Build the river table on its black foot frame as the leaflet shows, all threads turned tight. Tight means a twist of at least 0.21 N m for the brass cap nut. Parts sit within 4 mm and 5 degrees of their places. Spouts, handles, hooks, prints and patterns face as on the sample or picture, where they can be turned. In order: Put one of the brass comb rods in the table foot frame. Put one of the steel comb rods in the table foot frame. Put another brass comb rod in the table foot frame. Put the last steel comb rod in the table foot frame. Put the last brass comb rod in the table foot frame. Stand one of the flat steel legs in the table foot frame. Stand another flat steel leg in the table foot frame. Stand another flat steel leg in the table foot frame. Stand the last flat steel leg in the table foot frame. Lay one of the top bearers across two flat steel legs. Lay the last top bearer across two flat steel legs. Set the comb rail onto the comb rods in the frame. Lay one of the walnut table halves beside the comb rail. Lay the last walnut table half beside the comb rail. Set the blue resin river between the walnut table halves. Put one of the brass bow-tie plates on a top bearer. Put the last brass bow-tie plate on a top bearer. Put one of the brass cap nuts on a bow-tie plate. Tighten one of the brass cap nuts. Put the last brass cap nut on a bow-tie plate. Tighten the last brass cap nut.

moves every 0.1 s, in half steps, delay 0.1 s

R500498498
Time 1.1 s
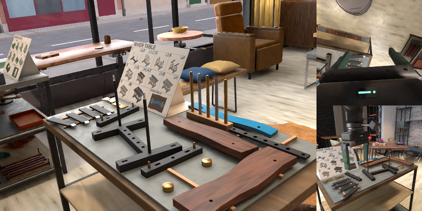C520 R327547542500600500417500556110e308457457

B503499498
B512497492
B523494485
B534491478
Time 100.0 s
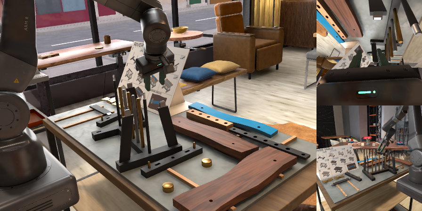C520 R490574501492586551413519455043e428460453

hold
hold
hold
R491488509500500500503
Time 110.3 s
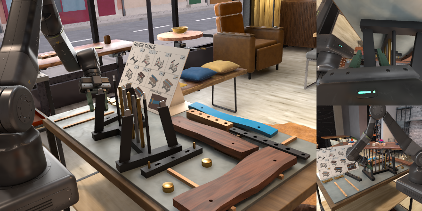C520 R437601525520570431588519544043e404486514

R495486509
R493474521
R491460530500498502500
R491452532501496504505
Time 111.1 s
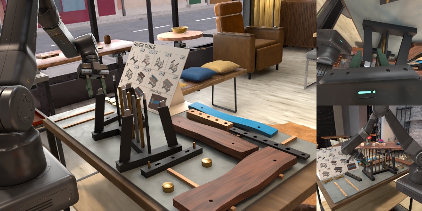C520 R436590535519575436579527555048e403483510

R517526546515446546500
R518530550520436550500
R518534552522430549500
R518534552523426545500
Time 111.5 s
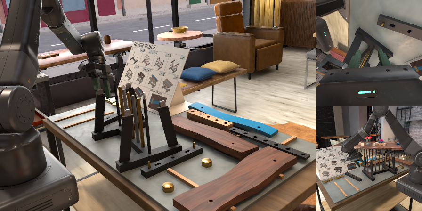C520 R440597548513589456528539588048e407483510

R518536552527422540500
R518536552528420536500
R516534550529420530500
R515534546528424524500
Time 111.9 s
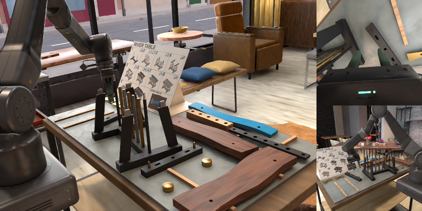C520 R444606560505598481464519591048e412484510

R512534541525434516500
R512534535522446511500
R508532525517464505500
R506530515510480502500
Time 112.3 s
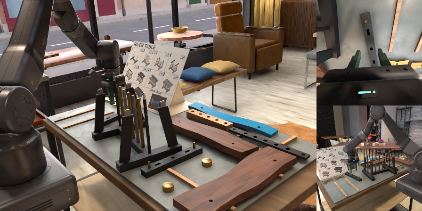C520 R447613567500600497431502572048e415487512

R503524506504490501500
R500516500
hold
R499500496
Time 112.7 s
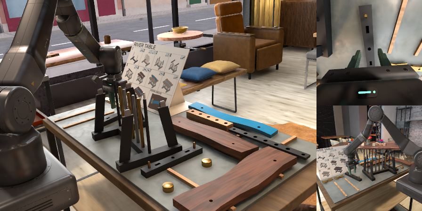C520 R447618569500600500426500567048e416490515

hold
hold
R500510498
R498522498
R498528498
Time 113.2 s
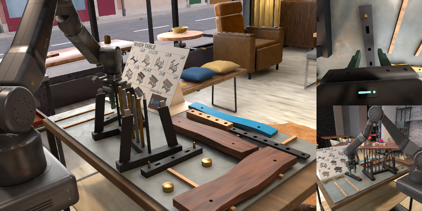C520 R447619569500600500426500567048e417491516

R500528498
R499522496
R499514496
R500504498
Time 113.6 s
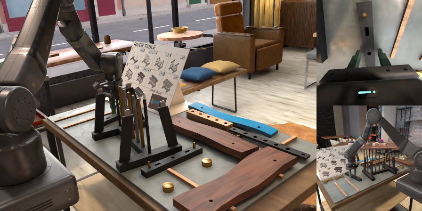C520 R447625569500600500426500567048e417494518

hold
R500498498500500500460
R500498498500500500460
R500498498500500500460
hold
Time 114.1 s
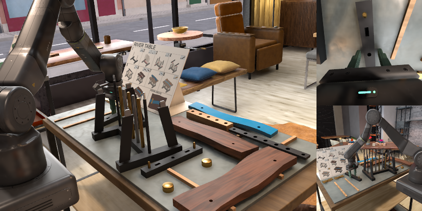C520 R447626569500600500426500567046e417495519

R500498498500500500465
hold
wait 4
R500484498
R499466496
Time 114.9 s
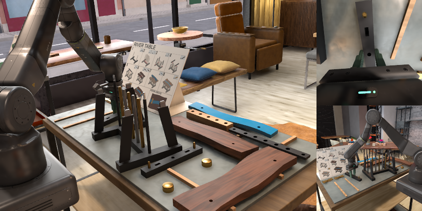C520 R447625569500600500426500567030e417495519

R501440494502504500500
R501420492500508500500
R502406486500514500500
R503400479500520500500
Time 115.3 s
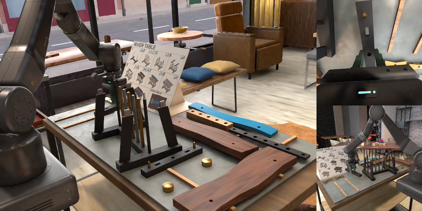C520 R447609567500600500431500572030e415485510

R506400471500522500500
R506404463500522500500
R507408454500524500500
R506410450500524500500
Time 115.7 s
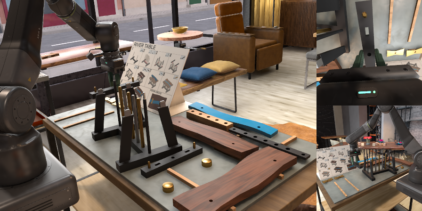C520 R448591561500600500442500582030e414476499

R507414444500520500500
R511416440500514500500
R510420434500508500500
R511426431
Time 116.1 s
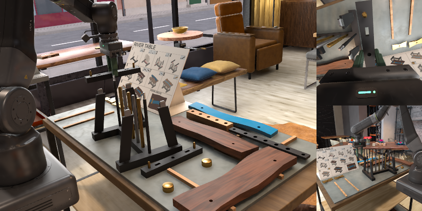C520 R450573549500600500454499589030e411465483

R510438434
R509454442
R507482452
R507504465
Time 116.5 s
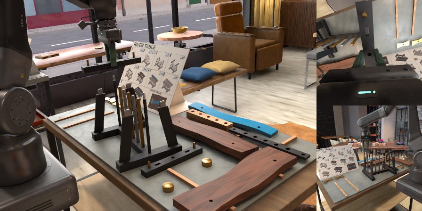C520 R452562534500600500455499589030e408459466

R503518479
R501518492
R500514498
R500508498
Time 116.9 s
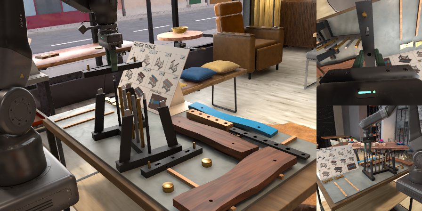C520 R453566532500600500455500589030e408459467

hold
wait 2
R498498498
R498502498
R500506498
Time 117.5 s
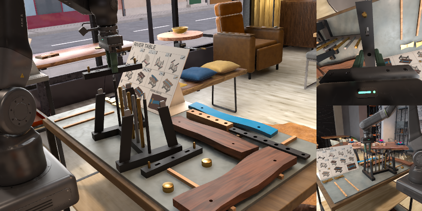C520 R453567532500600500454500589030e408459467

R500508498
R500508498
R500508498
R500506498
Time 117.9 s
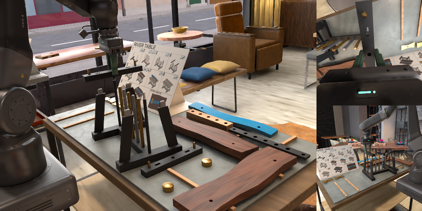C520 R453569532500600500454500589030e409459469

R500506498
R500506498
R499508496
R499508496
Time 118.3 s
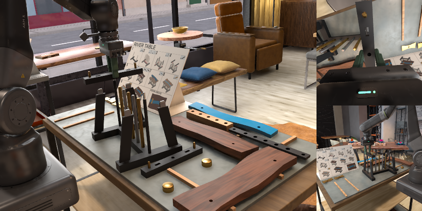C520 R453572532500600500454500589030e410460470

R498508498
R498508498
R500508498
R500506498
